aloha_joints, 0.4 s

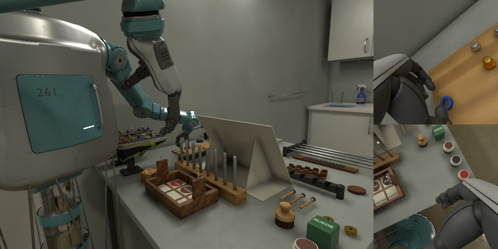R joints 84 18 -69 84 -84 95 -114, 413 -6 378, -72 23 -66, 69 19 -70, 96, tips 15 -12 123, 21 106 124, 4 106 125. L joints -18 41 39 60 14 -92 119, 36 710 35, 0 0 -100, 97 -26 0, 18, tips 17 -24 107, 17 -70 108, 7 -44 74. Torso joints 431. Base. Camera 695 -325 416, -51 84 -18, 86 51 -4
[-0.322, 0.717, 0.684, 1.042, 0.243, -1.602, 2.072, 0.19, 0.017, -0.024, 0.107, 0.017, -0.070, 0.108, 0.007, -0.044, 0.074, 1.472, 0.317, -1.208, 1.459, -1.470, 1.662, -1.988, 1.00, 0.015, -0.012, 0.123, 0.021, 0.106, 0.124, 0.004, 0.106, 0.125, 0.431, 0.000, 0.000, 0.000]

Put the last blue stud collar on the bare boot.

[-0.260, 0.715, 0.640, 0.929, 0.219, -1.521, 2.073, 0.19, 0.017, -0.024, 0.107, 0.017, -0.070, 0.108, 0.007, -0.044, 0.074, 1.472, 0.317, -1.208, 1.460, -1.470, 1.662, -1.988, 1.00, 0.015, -0.012, 0.123, 0.021, 0.106, 0.124, 0.004, 0.106, 0.125, 0.431, 0.000, 0.000, 0.000]
